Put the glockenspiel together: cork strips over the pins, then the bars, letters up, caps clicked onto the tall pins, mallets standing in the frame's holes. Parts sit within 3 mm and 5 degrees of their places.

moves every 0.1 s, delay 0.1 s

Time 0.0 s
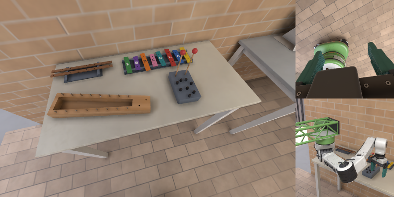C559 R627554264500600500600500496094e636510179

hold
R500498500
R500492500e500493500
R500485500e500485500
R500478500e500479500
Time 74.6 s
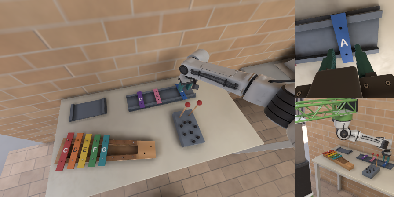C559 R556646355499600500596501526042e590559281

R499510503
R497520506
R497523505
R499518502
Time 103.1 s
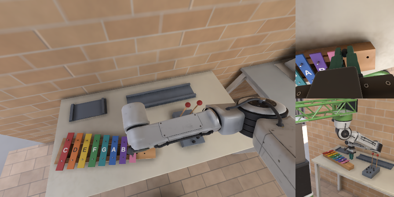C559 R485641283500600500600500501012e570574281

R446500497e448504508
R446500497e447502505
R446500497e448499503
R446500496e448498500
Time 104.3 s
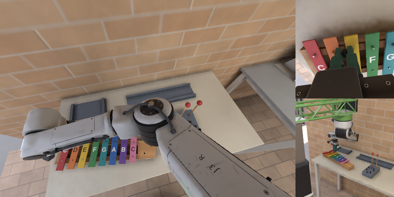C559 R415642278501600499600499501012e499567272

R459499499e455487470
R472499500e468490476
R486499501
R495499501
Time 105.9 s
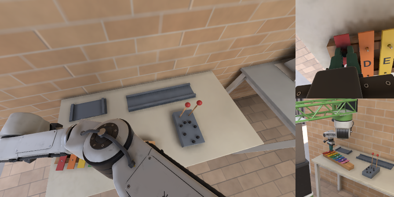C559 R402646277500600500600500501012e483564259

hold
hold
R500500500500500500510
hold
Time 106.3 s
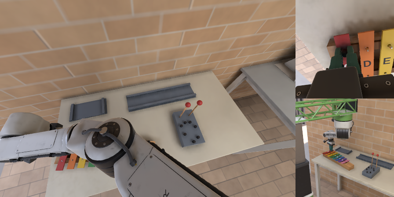C559 R402645277500600500600500501012e484564260

hold
hold
R501497500
R501486500
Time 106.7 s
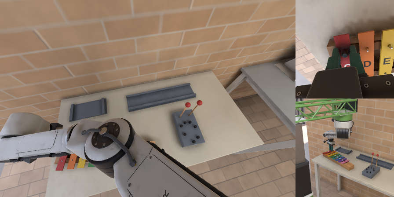C559 R402645277500600500600500501022e484564260

R505475500
R520478501e528497529
R538487502e544505536
R550496503e554512534
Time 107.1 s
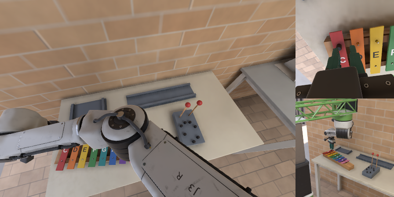C559 R411637278499600500600501501022e496564271

R554500502e556515527
R556502502e556515521
R556502502e555514516
R556503502e555513512
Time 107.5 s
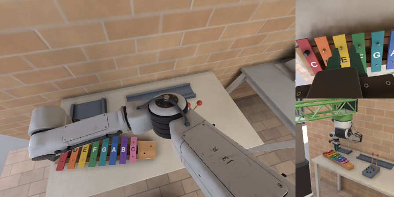C559 R434637279499600500600501501022e520570281

R556503502e554510509
R556503502e554509505
R556502502e554507502
R556502502e554505499
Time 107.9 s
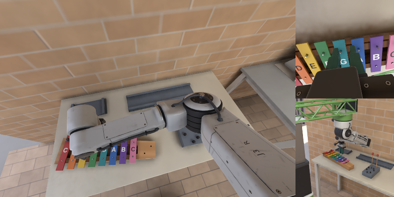C559 R455638280499600500600501501022e538573284

R556503502e554503496
R555503502e553501494
R555502502e553498491
R556502503e553496488
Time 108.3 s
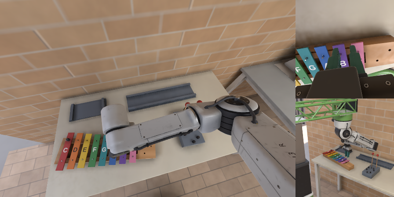C559 R481639281499600500600501501022e567574281

R556502503e553493486
R555502502e551491484
R555502502e550488481
R555502503e549487478
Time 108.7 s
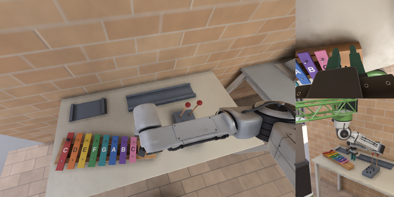C559 R505640282499600500600501502022e590571274

R555502503e547484476
R555501503
R555501502
R554502502
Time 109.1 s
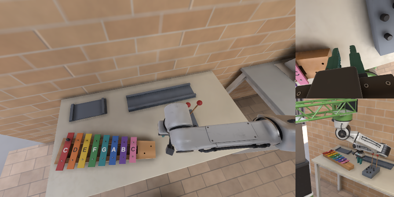C559 R529640284499600500600501501022e610564262

R552502502e534479471
R542501502
R529500502
R514500501
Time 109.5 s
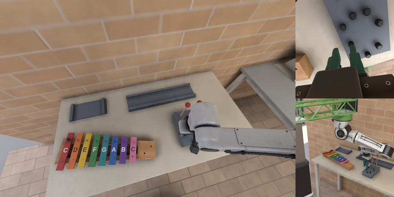C559 R547641285500600500600500502022e622557252

R505500500
hold
hold
R499508501
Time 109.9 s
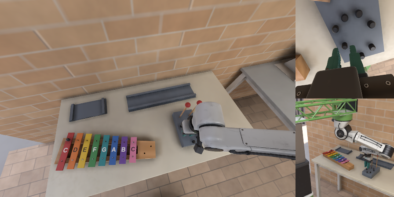C559 R548641285500600500600500501022e623556251

R499515502
R500517501
R500514500
R500508500
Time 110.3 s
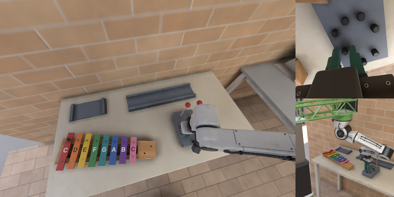C559 R548648285500600500600500501022e621560251

hold
hold
R500499500500500500478
hold
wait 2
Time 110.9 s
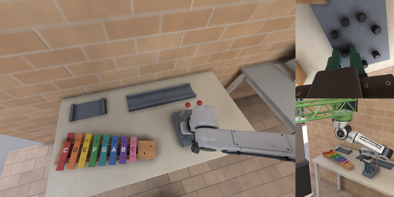C559 R548648285500600500600500501018e621561251

hold
hold
R499498499
R499487500
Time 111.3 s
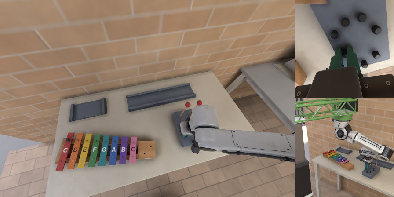C559 R548648285500600500600500501012e621561251

R496476500e502486507
R479479499e492495516
R461488498e477509526
R450496497e467518531
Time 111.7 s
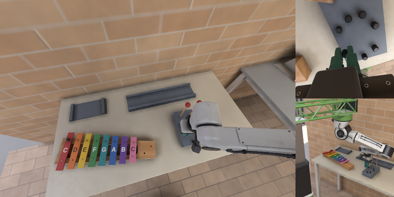C559 R542641285500600500600500501012e617559257

R447499497e462520531
R445500496e458521529
R444500497e455519527
R445501497e453518525
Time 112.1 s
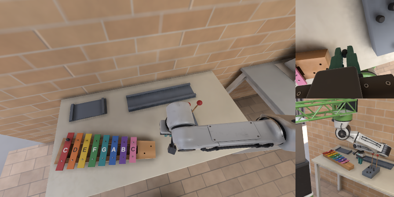C559 R519640283500600500600500501012e599568270

R445501497e451516522
R445500496e449514520
R445500496e448512517
R445501497e448510514
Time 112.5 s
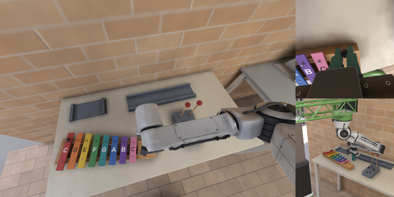C559 R498641282500600500600500501012e583573277

R445500497e447507512
R445500497e447504509
R446500497e447502506
R445500497e446500503
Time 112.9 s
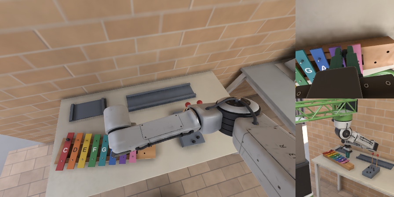C559 R471641281500600499600500501012e554576283

R445500497e446498501
R445500497e446496498
R445500498e446494496
R445500497e446491493
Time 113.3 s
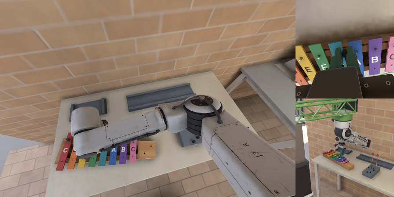C559 R448641279501600499600499501012e530574282

R445500498e446490489
R446499498e446488485
R448499498e447488481
R458499498e457489482
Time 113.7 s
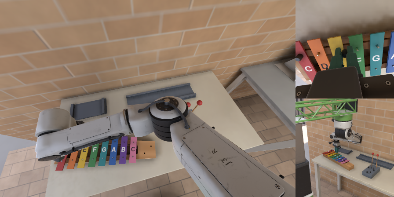C559 R424641277501600499600499501012e506569275

R471500499e470491486
R485499502
hold
R500499501
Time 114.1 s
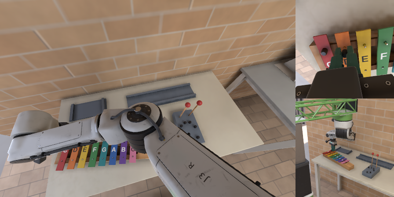C559 R414642277500600500600500501012e498567271

hold
hold
R501502500
R501505500
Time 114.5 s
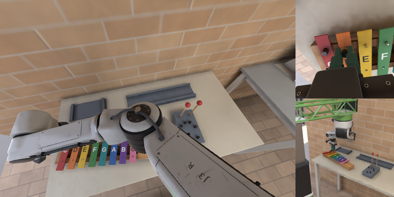C559 R414642277500600500600500501012e498567271

R501508500
R500509500
R500511500
R500511500
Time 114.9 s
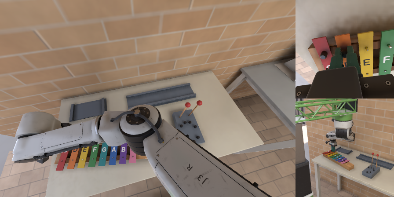C559 R414646277500600500600500501012e497569270

R501508500
hold
R501504500
R500500500
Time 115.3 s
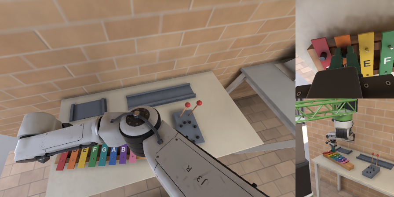C559 R414646277500600500600500501012e498569270

hold
R500499500
hold
hold
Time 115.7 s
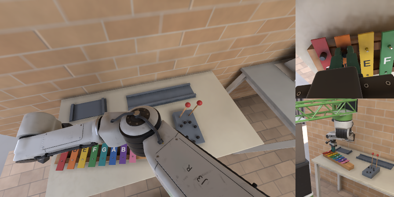C559 R414646277500600500600500501012e498569270

hold
hold
hold
hold
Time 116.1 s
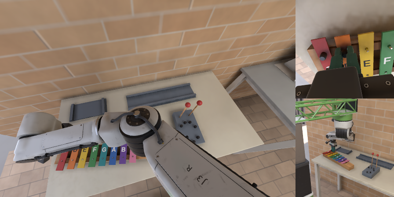C559 R414646277500600500600500501012e498569270

R500499500500500500510
hold
hold
hold
hold
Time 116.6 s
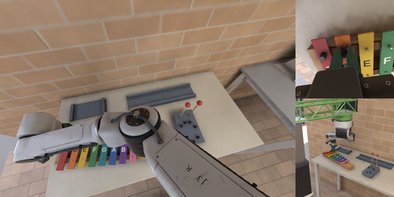C559 R414646277500600500600500501018e498569270

hold
R501492500
R503479500
R513475501500501500500e517493516
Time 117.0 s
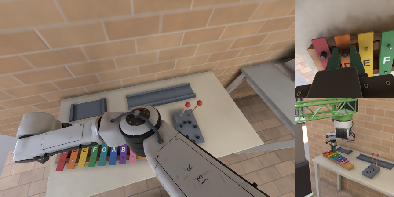C559 R414643277500600500600500502022e499568271

R531483501500502500500e533501521
R546493501500502500500e547510521
R553499500500503500500e553514518
R556502500500503499500e555514513
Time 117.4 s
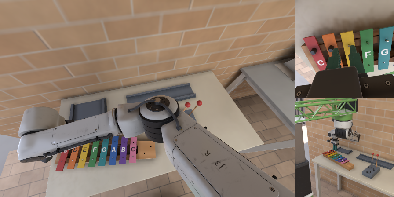C559 R428637278499600500600501499022e517570280

R557502501499503499500e556514509
R557502501499503499500e556512505
R557503501499503499500e556510502
R557503500500503500500e556508498
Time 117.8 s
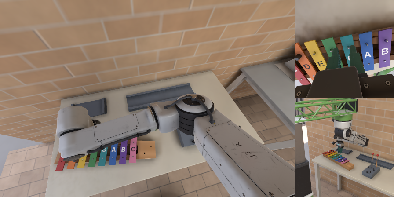C559 R452637278499600500600501494022e541575283

R558503500500503499500e556506495
R557502500499503499500e556504492
R557502501499503499500e555502490
R557503501500503499500e556499487
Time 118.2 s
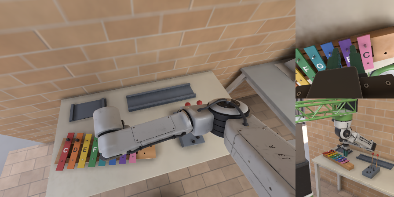C559 R477638279499600500599501490022e566577280

R557503501500502499500e555496484
R557502501500502500500e554493481
R557502501500503500500e554490478
R557502501499503499500e551488476
